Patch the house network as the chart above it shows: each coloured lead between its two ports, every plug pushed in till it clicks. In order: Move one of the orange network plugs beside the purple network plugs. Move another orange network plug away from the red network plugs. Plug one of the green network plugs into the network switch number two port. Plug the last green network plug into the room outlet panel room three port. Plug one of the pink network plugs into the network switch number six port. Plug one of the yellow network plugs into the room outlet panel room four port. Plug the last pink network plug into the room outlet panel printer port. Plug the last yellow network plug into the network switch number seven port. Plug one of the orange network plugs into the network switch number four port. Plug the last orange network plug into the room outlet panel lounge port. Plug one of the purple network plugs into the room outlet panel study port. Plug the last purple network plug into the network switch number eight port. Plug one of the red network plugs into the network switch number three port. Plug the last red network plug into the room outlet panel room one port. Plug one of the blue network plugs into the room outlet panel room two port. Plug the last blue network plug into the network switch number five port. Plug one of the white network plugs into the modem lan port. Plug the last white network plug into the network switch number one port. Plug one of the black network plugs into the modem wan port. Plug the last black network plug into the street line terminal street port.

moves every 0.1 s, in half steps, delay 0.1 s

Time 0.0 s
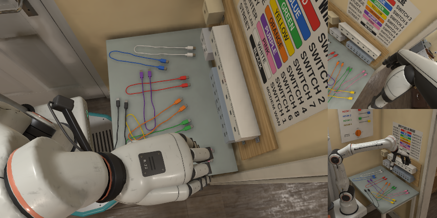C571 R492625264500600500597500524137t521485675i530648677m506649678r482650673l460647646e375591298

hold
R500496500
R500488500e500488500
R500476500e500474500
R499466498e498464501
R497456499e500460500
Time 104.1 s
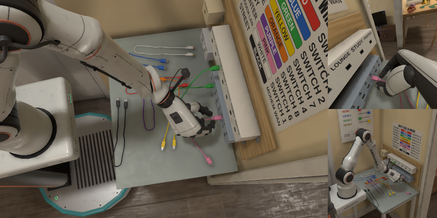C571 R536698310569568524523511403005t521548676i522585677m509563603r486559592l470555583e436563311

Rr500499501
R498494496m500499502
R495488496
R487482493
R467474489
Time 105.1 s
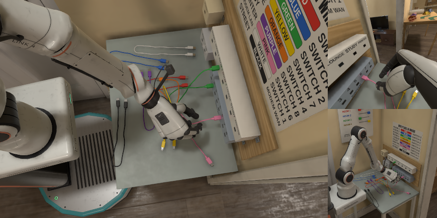C571 R521693306561577519530500405004t521548676i522585678m509562606r486558594l470556584e425556308

R485526494448466542500t500497500
R487526493450466546500
R485524490452464546500i500502500
R479524486454464550500
R477524487454464550500
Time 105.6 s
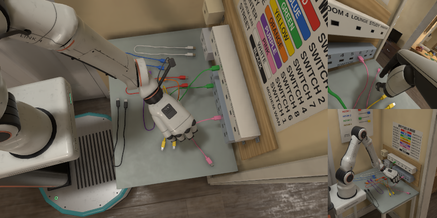C571 R514702302519597487567477429008t521546676i522586678m509562606r486558594l470556584e428558311

R479524491454462550500
R481522499452460549500
R482522505450458546500
R483524511449460541500
R486530512449462537500
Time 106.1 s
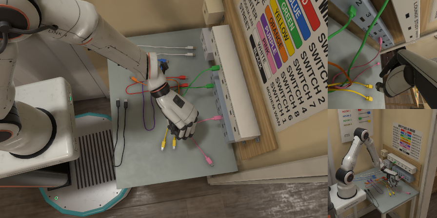C571 R507707299490586450592489463008t521546676i522587678m509562606r486558594l470556584e434564317

R488542502458470527500
R491554487475482516500
R494546481489492506500
R495530482498496501500
R497514490
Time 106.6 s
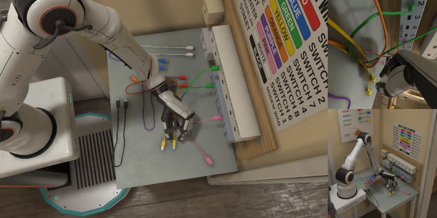C571 R505718297488562423599503486008t521546676i522587678m509562606r486558594l470556584e444578327

hold
hold
hold
R496498493500492500500
R493500488500486500500
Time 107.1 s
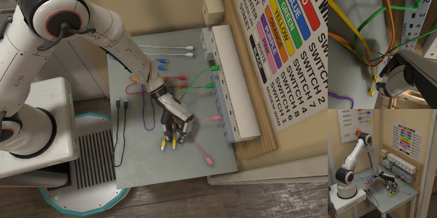C571 R505720296490563423599503490008t521546676i522587678m509562606r486558594l470556584e445578327

R494506489500490500500
R499512494500496500500
R499514498
R499512498
R499508498
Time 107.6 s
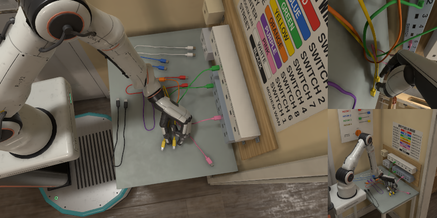C571 R504723294494563422600503494008t521546676i522587678m509562606r486558594l470556584e446579327

R499506498
hold
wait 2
R497500499
R497502499
hold
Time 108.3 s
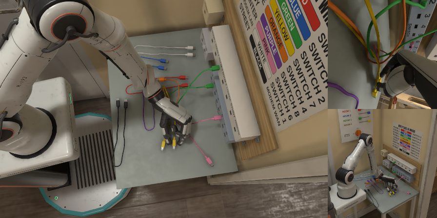C571 R504724294494563422600503494008t521546676i522587678m509562606r486558594l470556584e447581327

hold
hold
Rt500503500i500497500
Rt500505500i500495500
Ri500494500
Rt500504500i501494500
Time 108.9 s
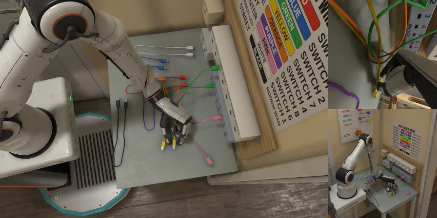C571 R504724295494563422600503494005t521548676i522585679m509562606r486558594l470556584e447581327

Rt500504500i501493499
R498500496t500501500i500496499
Rt501504499i501494498m500500498r500500499l500500499
Rt501508497i501491497m500499495r500500496l500500496
Rt501509497i502490497l501500496
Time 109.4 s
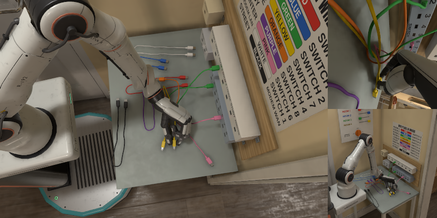C571 R504724294494563422600503494000t521550677i522581679m509562605r486558593l470556584e447581327

Rt501509497i502489497m500500495r500500496l501501496
R497502499m500500495r500500496l501501496
Rr500501496
Rm500500496r500501496l501501497
Rm500500496r500501496l500501497
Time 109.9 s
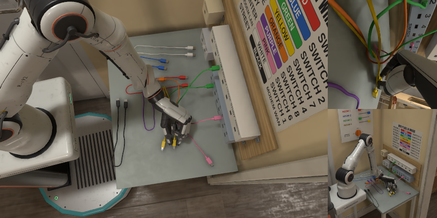C571 R504724294494562422600502494000t521551676i523581679m509562597r486558587l470557578e447581328

hold
Rt501510497i502488496m500500496r500501496l500501497
R498496496t501512496i502486495m500501496
R499488498r499501497l500501498
R500472500t501511497i502489496m500501497r499502498l500501499
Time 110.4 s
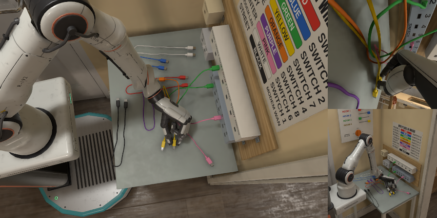C571 R504724294494563422600503494000t521551676i523580679m509562592r486559581l469558574e447581327

R499454503500500496500t501507499i501493498m500501498l500501499
R499434503503502480500t501506499i501494498m500501500r500501500l501500500
R501420506506504465500t501507498m500500502r500500501l501499501
R502414512511504449500i501493498
R506414519516502437500t501508498i501491498m500500501
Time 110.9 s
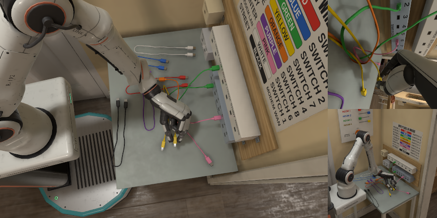C571 R505710296502565424599489493000t521551677i523580679m509564590r486560580l469559573e439572325

R510414527521496429500t501509498i501490497m500500499r500501499
R512414530524492430500t502510497i502488496l500501499
R513414532527492433500t502512496m500500498
R514414531529492432500t502514496i502487496
R514410529531490431500
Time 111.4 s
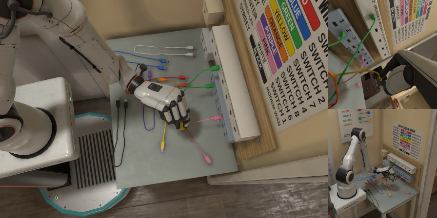C571 R510687304546566440575435486000t521550677i523579679m509564590r486561580l469559573e430565326

R513408525531490431500r499501499
R512410523532488433500t502513496
R512416523534488434500
R510430519543488440500
R509446516549488448500
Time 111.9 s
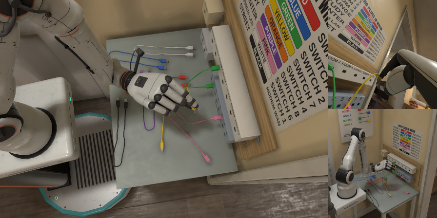C571 R515659313587537468524410462000t521551677i523580679m509564589r485561580l469560572e431566328

R507458508558488452500
R505470502564490458500
R505480497568490465500
R503484494570492469500
R501492490569494472500
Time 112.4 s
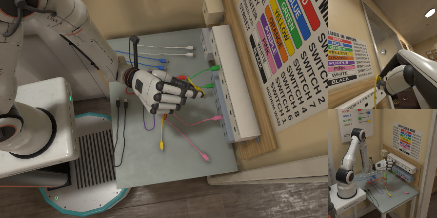C571 R518649316599513490501437422000t521551677i523580679m509564589r485561580l469560572e431567328

R501496490572496473500
R504504491570496478500t501514496i502485495
R503510494569496481500
R504516498570498482500
R505522504574498485500
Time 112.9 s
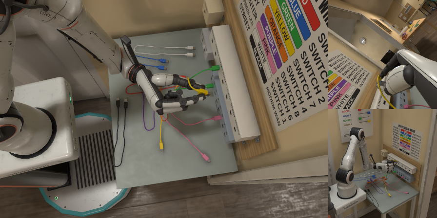C571 R519649314600491497496500400000t520551677i523580679m509564589r485561580l469560572e428564327

R505526509571498489500
R503530514572500490500
R505532522573500492500
R507534530573500492500
R507536537574502494500
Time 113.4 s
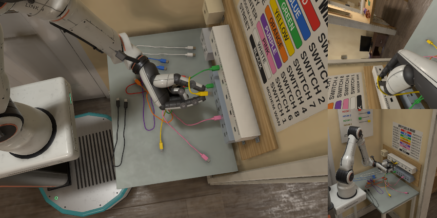C571 R521656317597480486502564423000t520551677i523579679m509564589r485561580l469560572e423560325

R509538545576504497500
R511536553572504499500
R517534557567502502500
R528526548551500502500
R539516534531500503500
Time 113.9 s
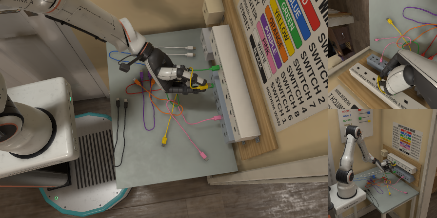C571 R524667330595489470505598481000t520551677i523580679m509564589r485561580l469560572e419557323

R534510516514498504500
R524504503
hold
R503498496
hold
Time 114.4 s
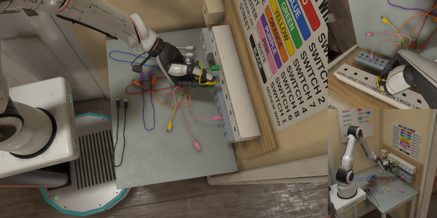C571 R531671335595495468504600495000t520551677i523580679m509564589r485561579l469560572e422559323

Rt502510497i502489496
Rt502507499i501492498
Rm500500502r500499501l501499501
Rt502507498r500499502l501499502
R498498496t502509498i502491497m500500503
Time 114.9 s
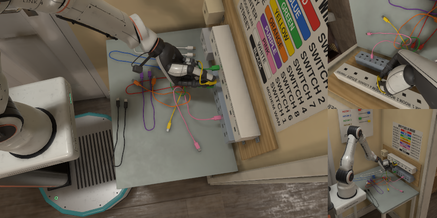C571 R532670335595495469504600495000t520550677i523580679m509564589r485561580l469559572e422559323

hold
hold
hold
hold
hold
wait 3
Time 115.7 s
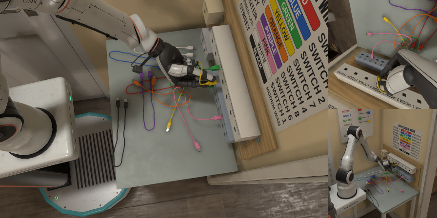C571 R532670335595495469504600495000t520551677i523580679m509564592r485560582l469559574e422559322

hold
hold
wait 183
R499498498508504498500
R502498499514510497500
R503498501517510498500
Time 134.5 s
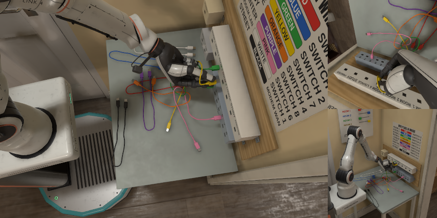C571 R531671335595495468504600497000t520550677i523580679m509564592r485560582l469559574e422559322

R503498501517510498500
R502498499516510496500m500499500
R502498499516510496500
R502498499516510496500r500500501
R502498499516508496500i501490497
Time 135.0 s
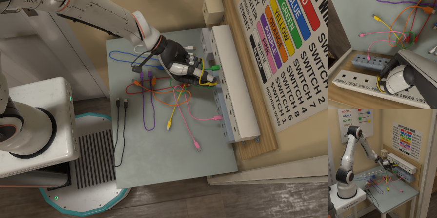C571 R532671335591497458508599511000t520550677i523580679m509563592r485560582l469559574e422559322

R502498499510504497500
hold
hold
Rt502511497i501489497m500501499r500500499
Rt502512496i502488496m500501498r500501498l500500499
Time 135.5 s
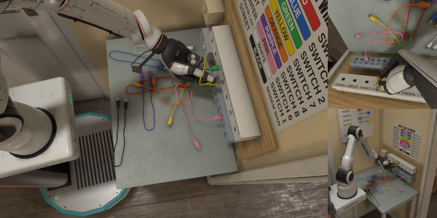C571 R533671335589499455511598518000t520550677i523580679m509563592r486560582l469559574e422559322

Rt502513496i502486496
Rt502515496i502485495m500500498r500501498l500501498
Rt502516496i502484495
hold
Rt503516495r500500499
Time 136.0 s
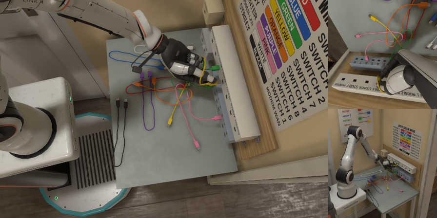C571 R533671335589499455511598518000t520551677i523579679m509564590r486561580l468559572e422559322

Rt503517495i503483494
hold
hold
hold
hold
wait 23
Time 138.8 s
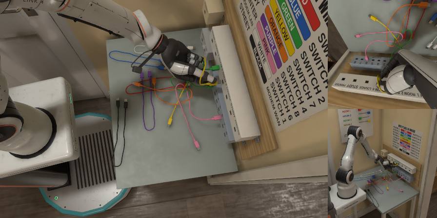C571 R533671335589499455511598518000t520551677i523579679m509564590r486561579l468560572e422559322

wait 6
R500498496498502505500
R503498496496500509500
R507496496498500508500
R508498498
R509498500
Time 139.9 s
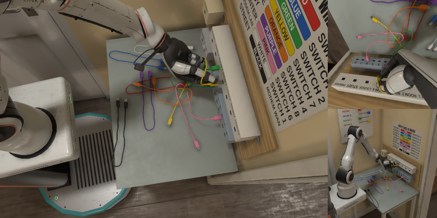C571 R534671334589502455506599516000t520551677i523579679m509564590r486561579l468560572e422559322

R507498501500500500500
hold
R501498497
hold
hold
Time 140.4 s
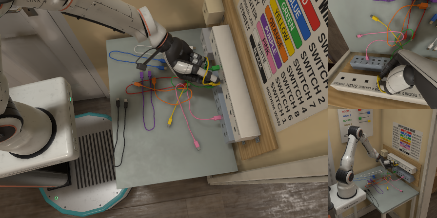C571 R535671335589502455506599515000t520551677i523579679m509564590r486561579l468560572e423559322

hold
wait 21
R504498498t503520494i503480493l501500501
R506498499t504529489i505471488m500500501r500500501
R509498500t505533487i506467485
R512498498m499500500
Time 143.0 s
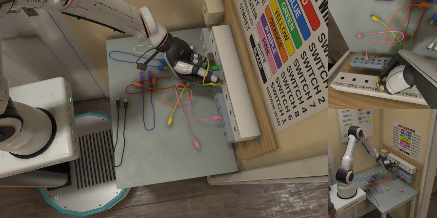C571 R535671335589502455506599515000t520551677i523579679m509564590r486561580l469560572e423559322

R515496499t504533487m500500499r499500499
R517496498i505467485
R519496497
R522494495
hold
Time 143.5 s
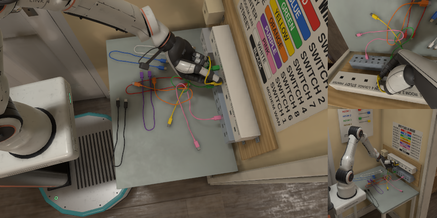C571 R537671335589502455505599515000t521552677i524579679m509564589r485561580l469559573e425560322

R515496494
R513496495
hold
hold
hold
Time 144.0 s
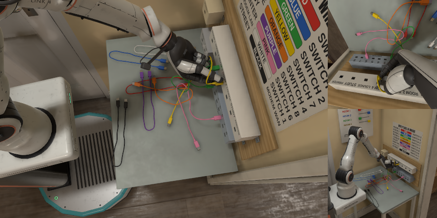C571 R538671335589502455505599515000t520552677i524579679m509564589r485561580l469559573e425560322

R504498495t504531489i504469487
R498498496t504529490i504471488l500500499
R498498496t503521493i502479492m500500503r500499502l501499502
Rt502508497i500494496m500496507r501497509l501498504
Rt502498499i500504499m499499513r501498508l501497510
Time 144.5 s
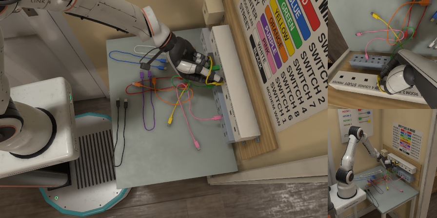C571 R538671335589502455505599515000t519551677i523579679m509563591r485560581l469559573e424560322

Rt502497499i499505499m499499508r500498512l501498506
Ri499505500m499500507r500499509l500499505
Rm500501506r500498507l500500503
Rt501499500i500501500m500501507r500500505
Rm500502508l501500502
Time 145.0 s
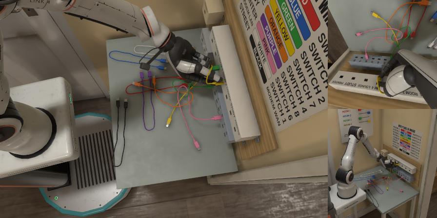C571 R537671335589502455505599516004t521549676i522585678m509561603r486557595l469556583e424560322

R501498497
R500498500t501499501l501499501
R496498502r499500500
R493500504r499500499
R483500511m499500500
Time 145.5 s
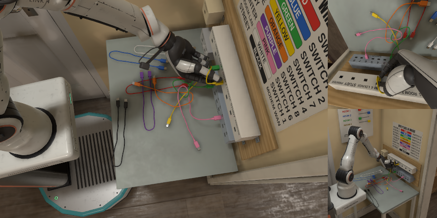C571 R537670336589502455505599516005t522548677i522585678m509563610r485557597l470555585e424560322

R473500517r500500498
R463500520t499500500m500500498
R458500518r501500498
R456502515m500499497
R454504511m500499497
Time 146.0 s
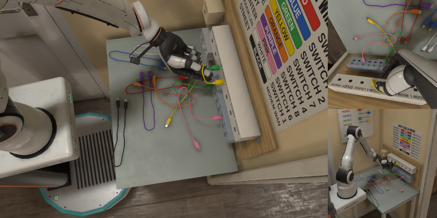C571 R527671341589502455505599516004t522548677i523584678m509563608r486557594l470555584e420558324

R454502507
R453502505
R454502502
R454502500
R454502495
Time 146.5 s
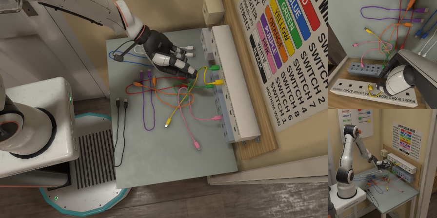C571 R516672343589502455505599516004t522548677i523584678m509562606r486557594l470555584e416557325

R459498495
R470498496
R479500495
hold
hold
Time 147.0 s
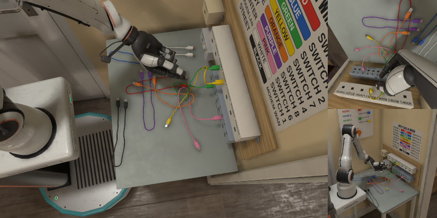C571 R507673343589502455505599516004t522548677i523584678m509562606r486557594l470555584e411555324

hold
hold
R497498495496498502500t500498500i499503500
R495498491489494506500
R492496486481488510500
R492494481471484514500
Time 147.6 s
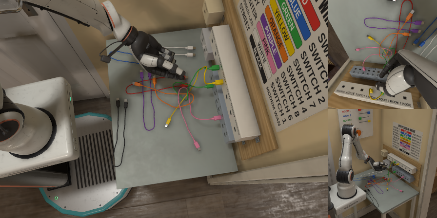C571 R507673342591503458502599510007t521546677i522586678m509562606r486557594l470555584e410554323

R490492478460476519500
R488494474453470526500
R483496473449468532500
R481500474446466534500
R482504476447464536500
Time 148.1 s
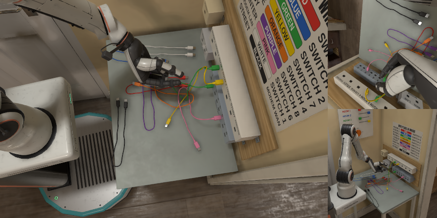C571 R504672338597511478483594472007t521546677i522586678m509562606r486557594l470555584e408552320

R481508474448464538500
R483510473449464537500
R486514471450464538500
R493520465450462538500
R501522461451460536500
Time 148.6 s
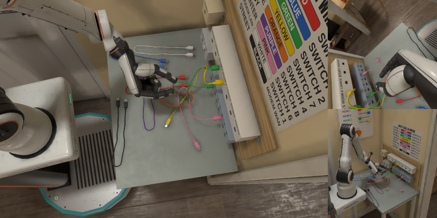C571 R499676333591540502475560424007t521546677i522586678m509562606r486557594l470555584e406551316

R510524451450458534500
R521526443449458532500
R535530431448456530500
R548534421447456529500
R552538424448454526500
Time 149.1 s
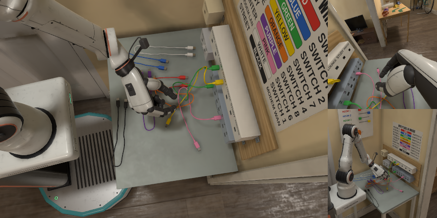C571 R502685319570571509500512401007t521546677i522586678m509562606r486557594l470555584e411552314

R548540438452452524500
R536540453454452525500
R528538467453452528500
R521534480453452528500
R517532486452452528500
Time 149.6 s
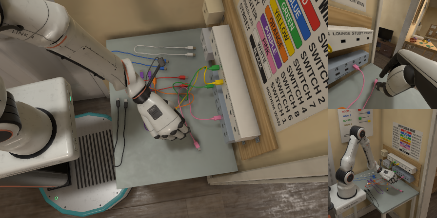C571 R513697303546589499547475415007t521546677i522586678m509562606r486557594l470555584e425557311

R512528493453452528500
R511526499452450528500
R511522503453452528500i500501500
R511520503453452528500
R513516502453450526500
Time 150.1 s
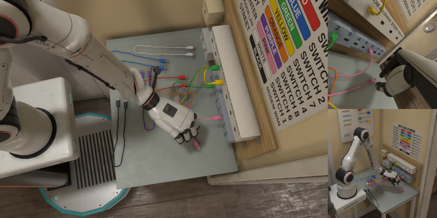C571 R515706300525593472586465462007t521546677i522586678m509562606r486557594l470555584e433561312

R513516502452450524500
R515516503451452522500
R518516499451452522500
R520520496452454521500
R520528491455456518500
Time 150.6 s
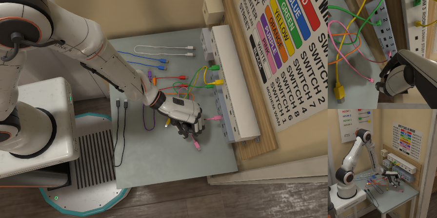C571 R520710298525575438596487523007t521546677i522586678m509562606r486557594l470555584e440567313

R517538486470468512500
R515544481483482507500
R509534484495492503500i500502501
R503524489m500500499
Ri500501500
